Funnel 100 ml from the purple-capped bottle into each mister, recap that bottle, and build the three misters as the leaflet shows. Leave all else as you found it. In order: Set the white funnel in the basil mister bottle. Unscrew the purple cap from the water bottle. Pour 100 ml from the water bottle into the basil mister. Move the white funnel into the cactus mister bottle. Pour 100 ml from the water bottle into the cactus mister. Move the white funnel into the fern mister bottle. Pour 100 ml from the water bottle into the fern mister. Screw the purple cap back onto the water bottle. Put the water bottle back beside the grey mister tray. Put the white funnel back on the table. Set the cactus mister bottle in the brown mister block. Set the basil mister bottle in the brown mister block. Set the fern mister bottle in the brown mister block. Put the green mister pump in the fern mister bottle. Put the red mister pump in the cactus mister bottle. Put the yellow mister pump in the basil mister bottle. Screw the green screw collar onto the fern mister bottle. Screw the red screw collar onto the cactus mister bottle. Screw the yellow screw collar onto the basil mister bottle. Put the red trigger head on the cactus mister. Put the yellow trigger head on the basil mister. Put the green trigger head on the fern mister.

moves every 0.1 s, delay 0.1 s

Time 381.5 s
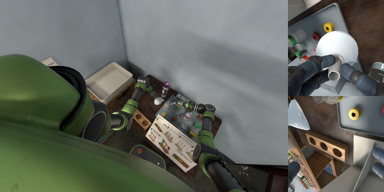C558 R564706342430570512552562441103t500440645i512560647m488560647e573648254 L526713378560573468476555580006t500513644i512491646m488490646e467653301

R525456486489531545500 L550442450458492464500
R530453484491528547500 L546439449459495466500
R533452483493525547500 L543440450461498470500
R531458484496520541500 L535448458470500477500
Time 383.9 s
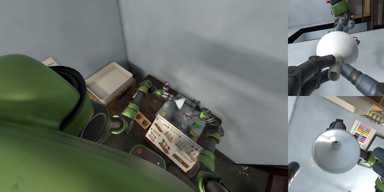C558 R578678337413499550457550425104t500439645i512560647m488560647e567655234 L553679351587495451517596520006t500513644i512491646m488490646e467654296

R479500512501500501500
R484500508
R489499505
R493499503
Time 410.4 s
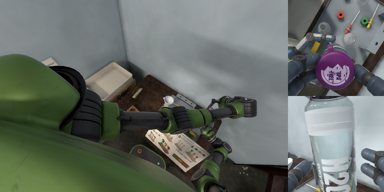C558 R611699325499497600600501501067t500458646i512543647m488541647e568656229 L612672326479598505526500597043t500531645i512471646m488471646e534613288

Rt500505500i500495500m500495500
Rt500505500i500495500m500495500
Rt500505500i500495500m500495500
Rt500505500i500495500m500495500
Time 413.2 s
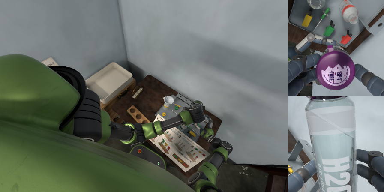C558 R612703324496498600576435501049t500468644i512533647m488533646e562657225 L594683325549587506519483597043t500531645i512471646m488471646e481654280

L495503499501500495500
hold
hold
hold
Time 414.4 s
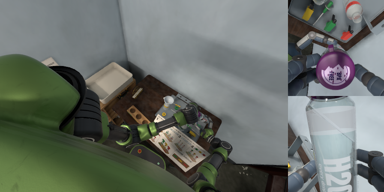C558 R612704324496499600572430502049t500468644i512534647m488534646e561657224 L593684325554584504510489599043t500531645i512471646m488471646e479654280

Rt500526493i500476493m500476494 L498498500489488501500
R500498500 L498498500489488500500
L498498500488488500500
L497499500488488500500
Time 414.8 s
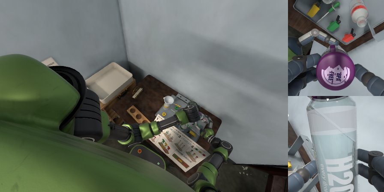C558 R612704324495500600572430503049t500469644i512534647m488534647e561657224 L593684325554584501499499600043t500531645i512471646m488470646e482653281

L498498500488488500500
Rt500525493i500475493m500474493 L498498500488487500500
L498498500488487500500
L497499500488487500500
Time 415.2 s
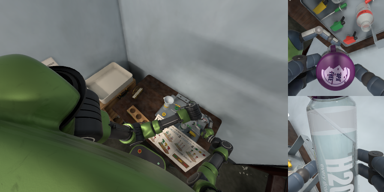C558 R612704324495500600572430504049t500469644i512534647m488534647e562657224 L593684325554584498490509599043t500531645i512471646m488470646e484653282

L497499500488488500500
L497499500488488500500
L497498500488488500500
L498498499488489500500
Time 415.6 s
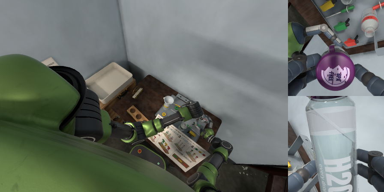C558 R612704324495499600572430503049t500468644i512533647m488534647e561657224 L593685325555584494478521595043t500531645i512471646m488470646e486652283

L498499499489489500500
Rt500527492i500477493m500477493 L498499499489489500500
L497499500490490500500
L497498500491492500500
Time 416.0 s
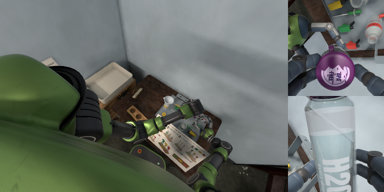C558 R612704324496498600572430502049t500467645i512533647m488533647e561657224 L593685325556583491466532588043t500531645i512471646m488470646e488651285

L498498500493494500500
hold
L498498499498498500500
hold
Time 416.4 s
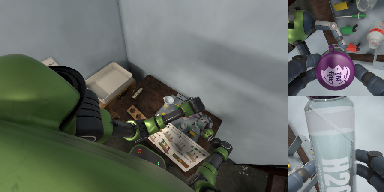C558 R612704324496498600572431501049t500467645i512532646m488532646e561657224 L593685325556582489459540582043t500531645i512471646m488470646e490650286

hold
hold
L498499500493493500500
L497499500486486499500
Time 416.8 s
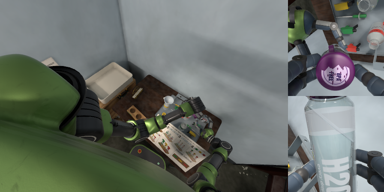C558 R612704324496498600572431501049t500467645i512532646m488532646e561657224 L593685325556582489459540582043t500531645i512471646m488470646e490650286

L497499500474474499500
L497499500464464499500
L497499500456456500500
L497499500452452500500
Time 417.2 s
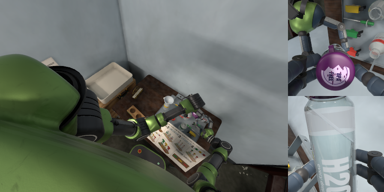C558 R612704324496498600572431501049t500467645i512532646m488532646e561657224 L593685325561578484443556560043t500531645i512471646m488470646e491649288

L497499500450451500500
L496499499449450499500
L496499499449450499500
L496499499449450499500
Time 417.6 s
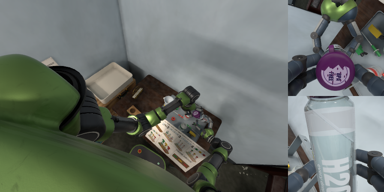C558 R612704324496498600572431501049t500467645i512532646m488533646e561657224 L593685325571568481430571490043t500531645i512471646m488470646e492648293

L497499499449450499500
L497499499449450499500
L497499499449450499500
L497498499449450499500
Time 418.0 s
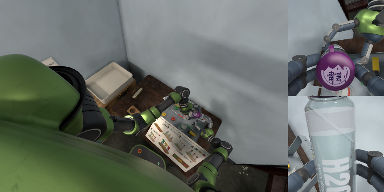C558 R612704324496498600572431502049t500467645i512532646m488532646e561657224 L593684324580558488456546423043t500531645i512471646m488470646e485650294

L497498499449449499500
R499498499500500499500 L498498498449449498500
L498498498449449498500
R499499499 L498498498450449498500
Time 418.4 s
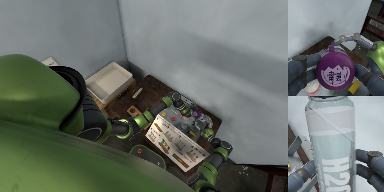C558 R612704324496498600572431502049t500467645i512532646m488532646e561657224 L593684325583555503507496400043t500531645i512471646m488470646e476654288

L498498498450449499500
L498498499450449499500
L498498499453452498500
L498499499457455498500
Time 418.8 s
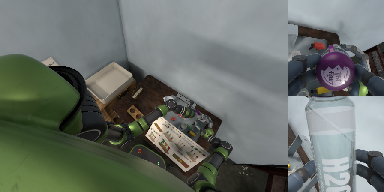C558 R612704324496499600572430502049t500467645i512532646m488532646e561657224 L593684325576562518559444442043t500531645i512471646m488470646e466657279

L498498498467465498500
L498497498477475498500
L498497499487485498500
hold
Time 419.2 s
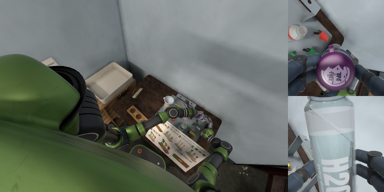C558 R612704324496499600572430502049t500467645i512532646m488532646e561657224 L592684325570568521571431487043t500531645i512471646m488470646e463657276

hold
L499498499499499500500
hold
hold
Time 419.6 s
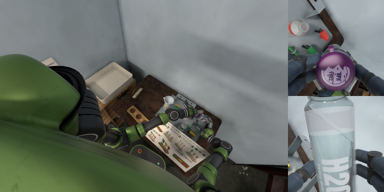C558 R612704324496499600572430502049t500467645i512532646m488532646e561657224 L592684325569569522571430495043t500531645i512471646m488470646e463657276

hold
Lt500479494i500518494m500519494
L498499500t500492498i500507498m500508498
Lt500501500i500499500m500499500
Lt500502500i500498500m500498500
L498499499500499500500t500503500i500497500m500497500
